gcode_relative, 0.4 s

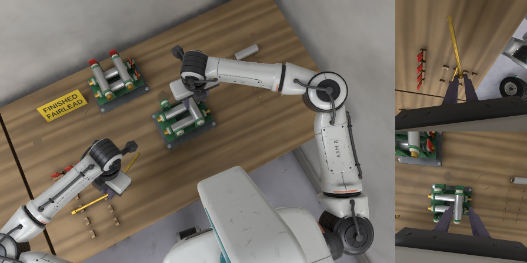R 517 -40 138, 2 0 -100, 9 -100 0, 45. L 336 298 100, -20 29 -94, -81 -58 0, 17. Base. Camera 187 57 1128, 23 -7 -97, -32 -95 -1

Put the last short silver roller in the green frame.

T1 G91 G1 X25.0 Y-43.9 Z-3.4 A2.7 B-1.4 C-15.4 S45.3
T2 G91 G1 X-15.5 Y-90.1 Z20.1 A-0.2 B-0.2 C15.7 S0.0
